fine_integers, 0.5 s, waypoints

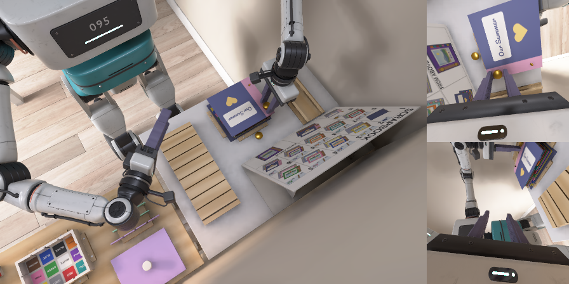R 371 17 214, -62 76 -18, -1 -24 -97, 50. L 449 346 72, 0 0 -100, -99 17 0, 32. Base. Camera 664 -62 859, -25 22 -94, 57 82 4
37128,1661,21429,-17329,-4657,6143,4995,44895,34621,7223,-20260,24010,-43,3178,0,0,0

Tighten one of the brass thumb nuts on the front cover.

37117,1665,21358,-17329,-4653,6152,4995,44913,34607,7182,-30146,8726,-4,3177,6,1,-1
